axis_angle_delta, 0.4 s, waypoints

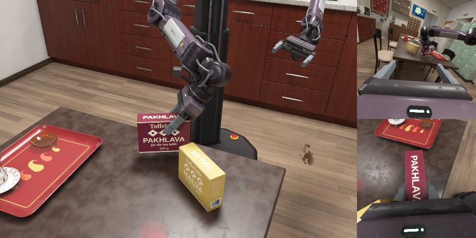R 560 -437 866, -18 -62 -77, -96 27 0, 45. L 378 98 944, 54 -84 -7, -81 -54 21, 110. Camera 1347 -697 1401, -80 30 -53, 34 94 1

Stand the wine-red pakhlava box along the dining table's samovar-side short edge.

right position: 0.0 0.1 0.2; rotation: -0.60 0.63 -0.49 0.3; gripper: 3.9
left position: 0.0 0.0 0.0
